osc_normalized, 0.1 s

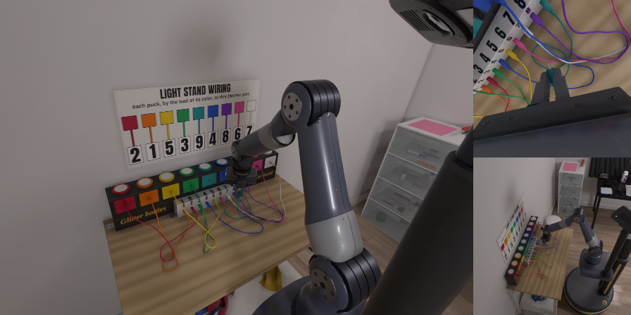R 542 -54 126, 18 -10 -98, -51 -86 0, 12. Base. Camera -84 386 712, 73 -49 -49, -53 -85 5

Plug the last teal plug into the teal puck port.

[0.139, 0.086, 0.023, -0.002, 0.003, 0.216, 1.00, 0.000, 0.000, 0.000]
